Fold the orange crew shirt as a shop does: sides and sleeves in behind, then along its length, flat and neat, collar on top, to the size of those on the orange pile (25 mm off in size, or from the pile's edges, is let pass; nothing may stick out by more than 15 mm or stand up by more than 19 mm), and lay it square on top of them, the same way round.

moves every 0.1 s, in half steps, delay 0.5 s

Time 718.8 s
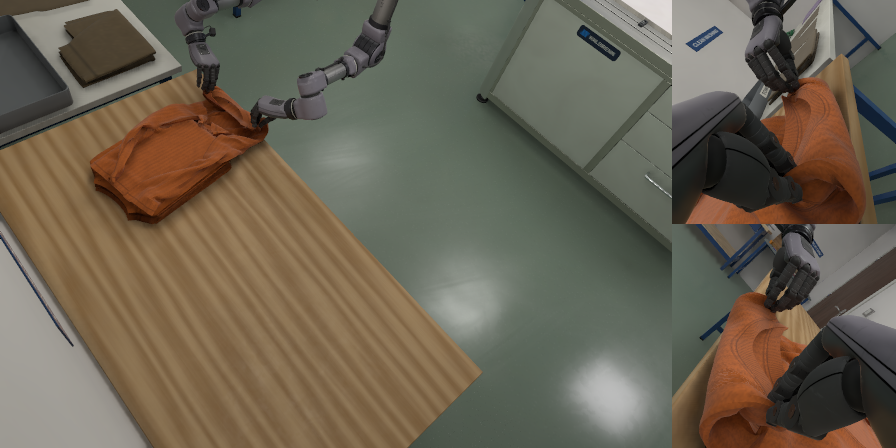C557 R441824580503592461562468429000t514538625i521550626m505551627r489547622l472549610e478781669 L485824546462592496583532454001t514463626i521447626m505447628r489452622l472452609e566782600

hold
hold
L500500500
hold
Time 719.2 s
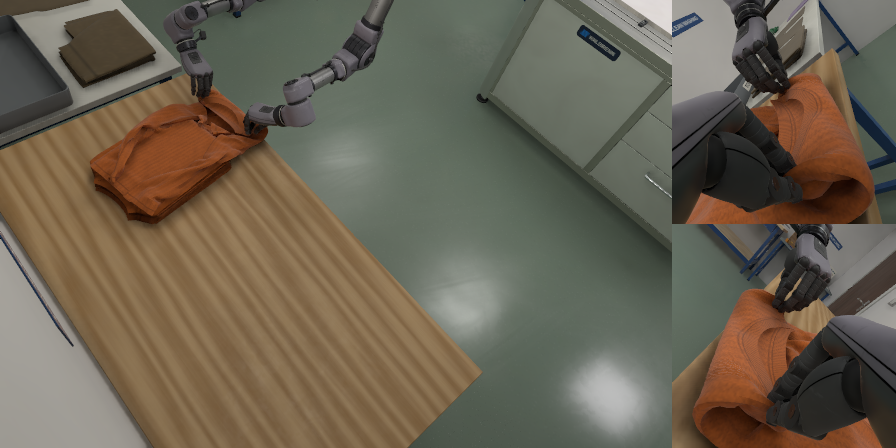C557 R438827575508596473566475429000t514538625i521550626m505551627r489547622l472549610e471776658 L481827542473596503583525451001t514463626i521447626m505447628r489452622l472452609e557777591

R500500500
hold
R500500500
R494500494502500500500 L496500492500502496500
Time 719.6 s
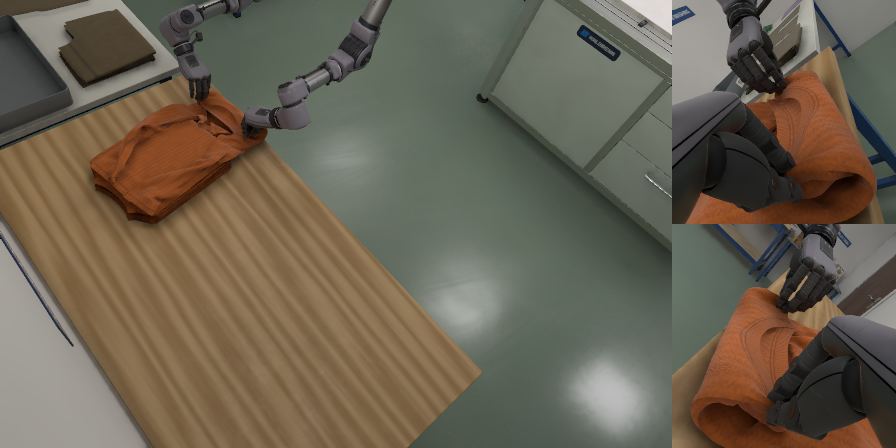C557 R437828574509597476566476429000t514538625i521550626m505551627r489547622l472549610e470776657 L481828542475597504584524451001t514463626i521447626m505447628r489452622l472452609e556777591

R488498488506500500500 L492500486502502494500
R484498484508500500500 L486496482502500494500
R488498486506498500500 L490498484502500494500
R494500494 L494500492
hold
